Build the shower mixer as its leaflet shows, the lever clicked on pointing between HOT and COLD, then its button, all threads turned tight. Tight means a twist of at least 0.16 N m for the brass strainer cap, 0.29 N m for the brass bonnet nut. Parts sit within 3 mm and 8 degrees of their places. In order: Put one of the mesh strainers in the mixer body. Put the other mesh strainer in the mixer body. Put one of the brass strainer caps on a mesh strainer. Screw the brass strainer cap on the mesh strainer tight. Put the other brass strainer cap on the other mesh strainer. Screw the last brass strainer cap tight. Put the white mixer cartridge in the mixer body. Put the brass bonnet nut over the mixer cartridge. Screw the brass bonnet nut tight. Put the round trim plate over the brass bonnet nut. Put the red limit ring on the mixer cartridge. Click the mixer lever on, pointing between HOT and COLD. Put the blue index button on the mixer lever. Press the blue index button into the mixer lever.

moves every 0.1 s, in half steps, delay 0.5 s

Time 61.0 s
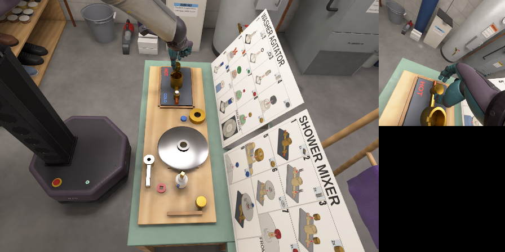C557 R501647418500600499514501599040t515519624i524574625m507574625r490540566l479539559e459531345

R502496502500352502500
R502496502498352502500
R502496504498356502500
R502496504498372502500
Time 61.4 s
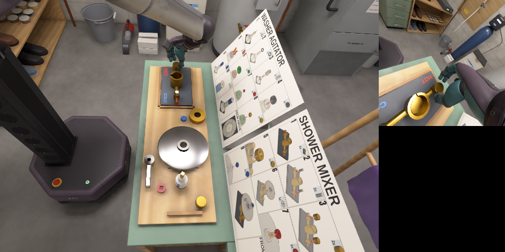C557 R502647417501600500439501579040t515520624i524574625m507574625r490540566l479539559e463541353

R502496504498394502500
R500496502500428500500
hold
R498498500500484500500
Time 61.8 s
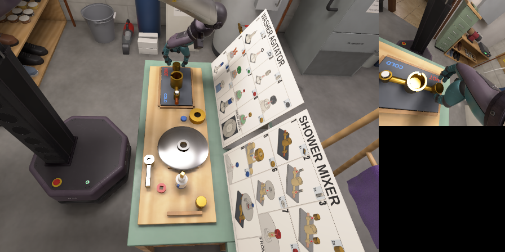C557 R502647417501600500401501513040t515520624i524574625m507574625r490540566l479539559e469545374

hold
hold
hold
R498508498t500505500i500496500m500495500
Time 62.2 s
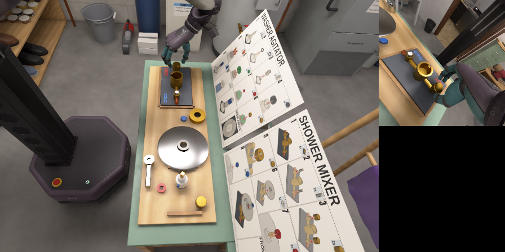C557 R502646417500600500409500459040t515520624i524574625m507574625r490540566l479539559e471543387

R498514498
R498518498i500496500m500495500e496524500
R498514500500502500500t500504500i500496500m500495500e496522500
R498508500i500496500m500495500e498516502
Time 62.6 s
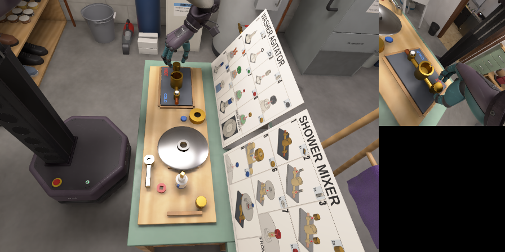C557 R502646417500600500410500456040t515520624i524574625m507574625r490540566l479539559e471542389

R498504498500504500500t500504500i500496500m500495500
R498502498500506500500t500499500i500496500m499500500
R498500498500512500500t500505499i500499500m500497499
R500500498500524500500t501515496i499495498m500493497r500500498l500500498
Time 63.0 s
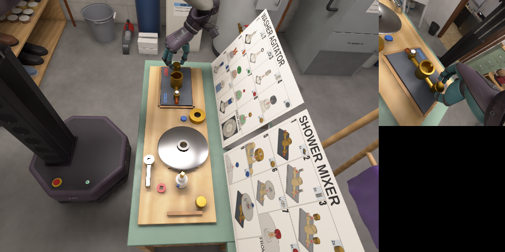C557 R502648418500600500410500456031t515524624i524570625m507569625r490540566l479539559e471544389

R498500498500538498500t502519495i499493498m500491497r500500497l501500497
R498498498500564498500
R498498498500590498500i499492498m499491497r500500497l501501498
R498498498502616500500r500500497l500500498
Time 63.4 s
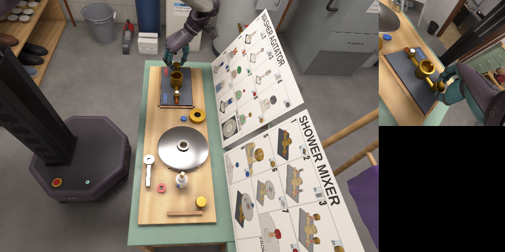C557 R502649417500600500409500458027t515525625i524566625m506566626r490540566l479539559e471546389

R498498498502634500500l500500498e480506385
R498498498502646500500t502520494i498492498m500490496r500500497l500500498
R498498498502652500500t503523493i498491498m500489496l500501498
R498498500502654500500t503525491i498490497m500488495r500501497l500501498
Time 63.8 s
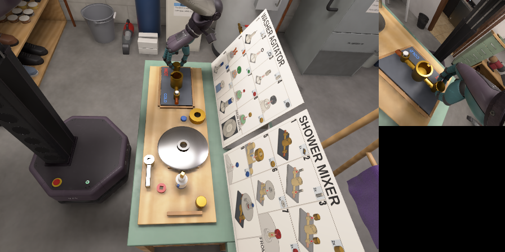C557 R502649417500600499402500479023t515527624i524566625m507565625r490540563l479539557e471547387

R498498500502654500500l500501498
R498498500502654500500i498489497l500501498
R498498500502654500500r499501499
R496498500502656500500
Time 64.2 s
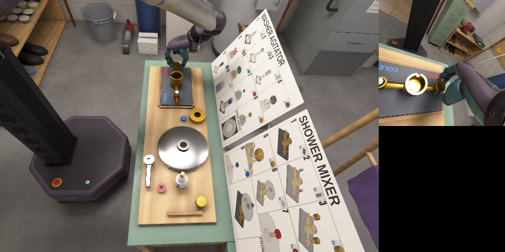C557 R502650417501600499411501546023t515527624i524565625m506565625r490540559l479540554e469547372

R496498502502654500500t502522493i499491497m499490496r500501499
R496498502502654500500t503525492i499490497m499489496r500502499
R498498502502654498500e541410590
R498498502500654498500e548426616
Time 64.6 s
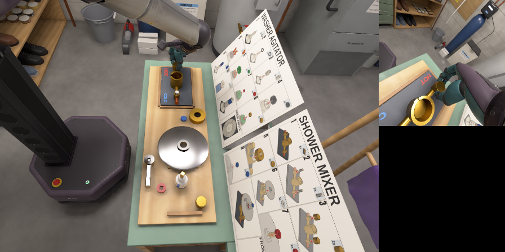C557 R502650417500600499472501596023t515527624i524565625m507565625r490541557l478541551e462542351

R500498500498654498500
R500498498496654498500
R500498498496654498500e537502621
R498498498496654498500
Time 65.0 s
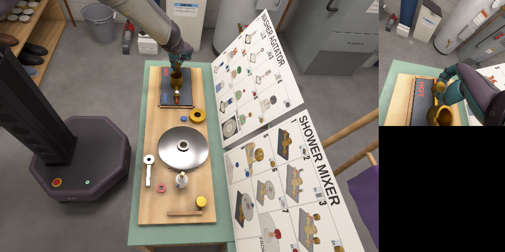C557 R502650418499600500551500586023t514526624i524564625m506564625r490543556l478542551e460531346

R498498498496654500500t506527491i498493497m500490496e523542586
R498498500496654500500
R498498500496654502500
R498498502498654502500e507570550
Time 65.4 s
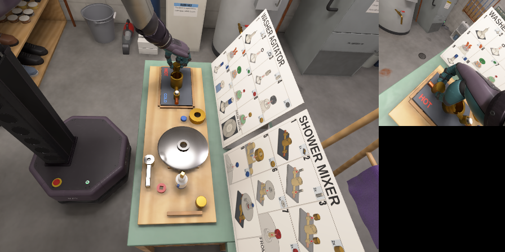C557 R503650418499600502598500521022t513526624i524563625m506564625r490543556l478542551e466522363

R498498502498654502500
R498498502500654502500
R498498502500654502500
R498498500500654502500
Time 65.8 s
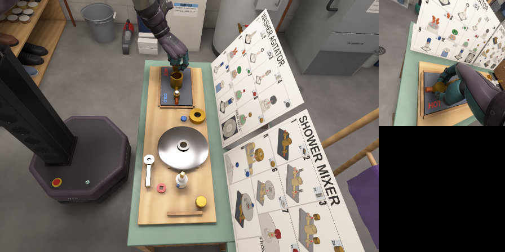C557 R503650417501600501583500443023t514526624i523564624m506564625r490543556l478542551e470526377

R498498500500654500500
R498498500500654500500
R498498500500650500500
R500498498502634500500
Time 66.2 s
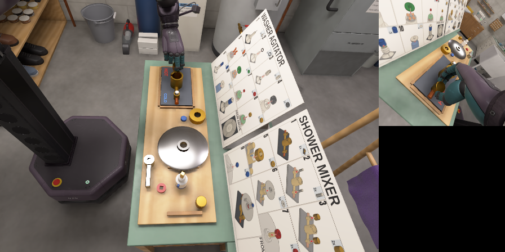C557 R502650417501600500516500401023t515527624i523564624m506564625r490543556l478542551e471537384

R498498498502612500500
R498498500502576500500
hold
R500498498502520500500t511525492i498490498
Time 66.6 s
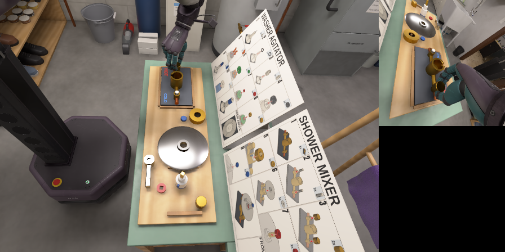C557 R502650417501600499439500421023t515527624i524565624m506564625r490543556l478542551e470547386

hold
Rt513525491i498490497
hold
R500498496500504500500
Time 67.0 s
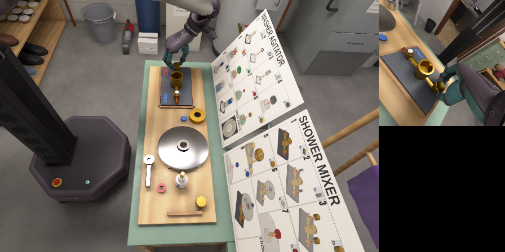C557 R502650418500600499406500465022t510528624i524565624m506564625r490543556l478542551e469553383

R500498496500516500500t514526491
R500498496500532498500
R500498496502548498500t515526491i498489497
R500498496502556498500
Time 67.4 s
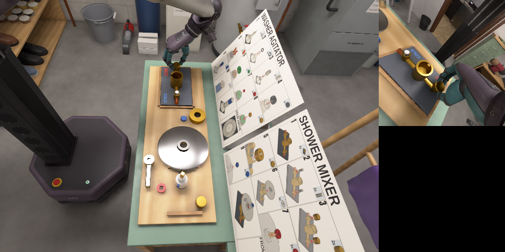C557 R502650418500600500405500470021t509528624i524565625m506563625r490543556l478542551e469554382

R500498496502546500500t516526491
hold
Rt518527491
R500500496500506498500
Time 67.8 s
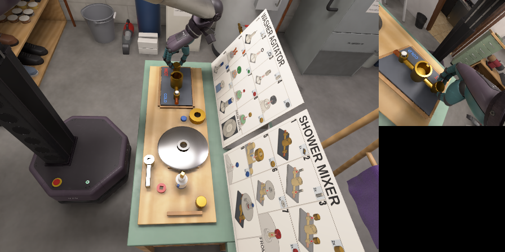C557 R502650418499600499402499478021t509528624i524564625m506563625r490543556l478542551e468555381

hold
Rt515527490m499494498
Rt512520493i498491497m499496498
Rt504507498i499497499m500499499
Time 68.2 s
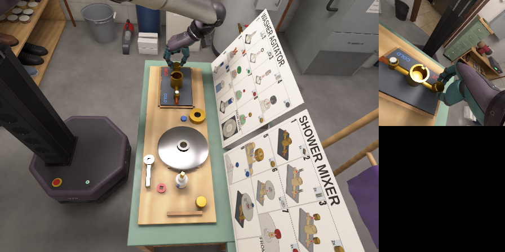C557 R502650418499600500400499500022t510527624i524565625m506562625r490543556l478542551e467556377

R499500490500500498500t500499500i500501500m501501500
R501500492500498498500t500497500i500503500m501503500
R501498492500496498500t501496500i500505500m501505500
R502494496500488498500t503493500i500508500m500512500r500498504l500499504
R502490500500480500500t503494500m500512500l500499503
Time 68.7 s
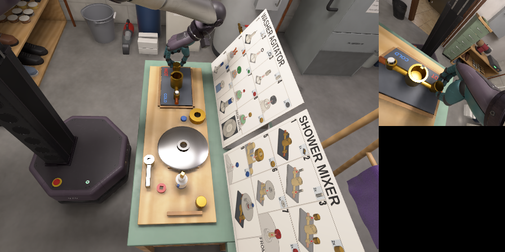C557 R502650419499600500400499501021t512527624i524565625m505560624r490543556l478542551e467556377

R500484500500470500500t502497500m500508501r500498507l501498506
R500482500500456500500t501500500m500502501r500500504l500499503
R500484498502434500500t500501500m500499501r500500504l500500503
R498490500500410500500r500500502l500500502
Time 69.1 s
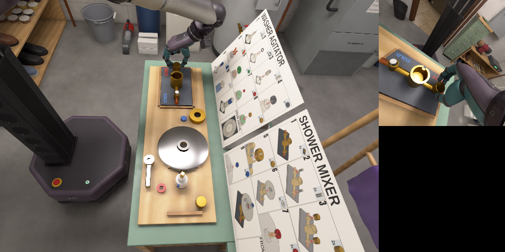C557 R502650417500600500400500500031t512522624i523569625m506566624r490543556l478542551e467556376

R498494500500392500500r500500502l501499502
R498496500500386500500r500500502l501500501e509474527
R500496500500396500500l501500501
R498498498500414500500r500499501l500500501
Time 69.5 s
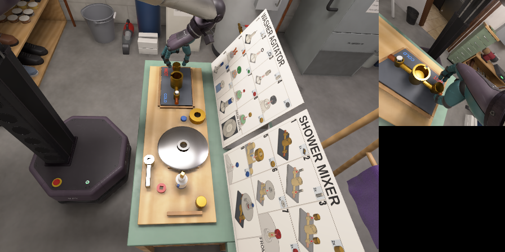C557 R502648417500600500401500484042t515518624i524574625m506576625r490541563l478539557e468554378

R500498498500442500500
R498498498
hold
hold
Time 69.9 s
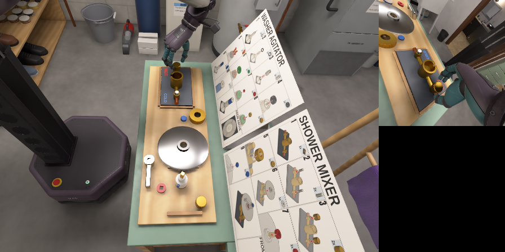C557 R502647418500600500424500435041t515519624i524574625m506575625r490541565l479539559e470550384

hold
hold
R498508498t500504500i500496500m500495500
R498514498
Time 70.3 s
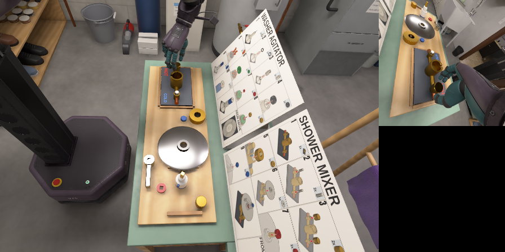C557 R502647417500600500448500415041t515519624i524574625m506575625r490540566l478539560e470547384

R498518498t500504500i500496500m500495500
R498514498500502498500t500504500i500496500m500495500
R498510498i500496500m500495500
R498504498500504500500t500503500i500496500m500495500
R498502498500506500500t500504500i500496500m500500499
R500500500500512500500t500501500i500501500
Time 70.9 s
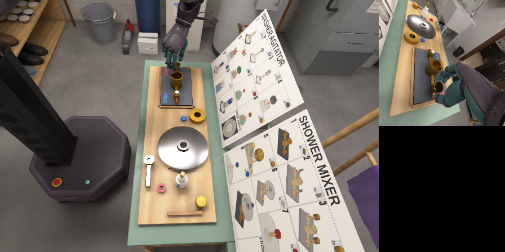C557 R502648418500600500449500414035t515521624i524571625m506571625r490540566l478539560e470547385

R500500500500524500500t501508498i499497499m500494498r500500499l500500499
R498500498500536500500t502516496i499492498m500489497r500500497l501500497
R498498498500550500500t502516496i499491498
R498498498500556500500t503517495i499491497m499489496r500500497l501501497
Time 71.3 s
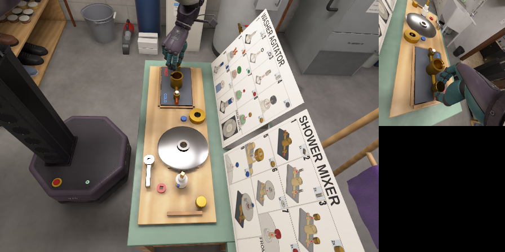C557 R502650417500600500448500415027t515525624i524567625m506566626r490540566l478539560e470548385

R498498498500556500500t504520494i499491497m499488495r500500497l501500497
R498498500502548500500t506522493i498491497m499486495r500500497l500500498
R498498498500532500500t507523493r500500497l500500498
Ri498490497r500500497l500500498
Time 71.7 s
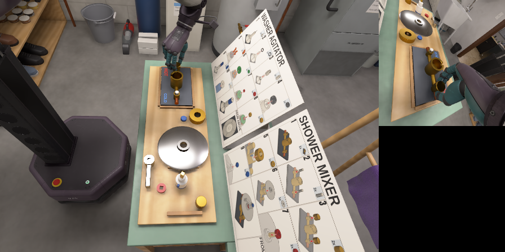C557 R502650417500600500440500420025t514527624i523567625m507566625r490540565l479539559e470550386

R498498500500508500500l500501498
Rt510523492m499486494r500501498l500501498
hold
hold
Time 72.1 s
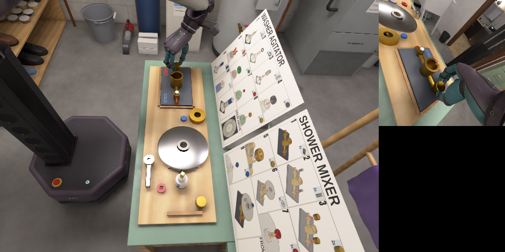C557 R502650417500600500420500440023t511528624i524565625m507566625r490540561l479539555e469553385

R498498498502514500500t511522492i497490497r499501499l500501499
R498498498502526500500
R498498498500526500500
Rt512523493r500502499
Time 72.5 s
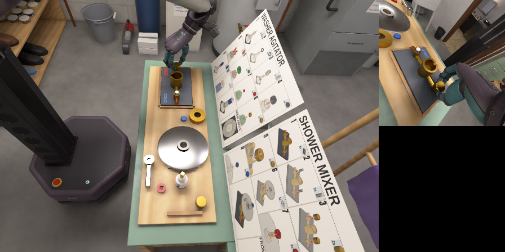C557 R502650417500600500416499446022t511528623i525565625m507565625r490540558l479540552e469553384

R498498498500510498500
Rt514523493
hold
hold
Rt510518495i498491498m499491497
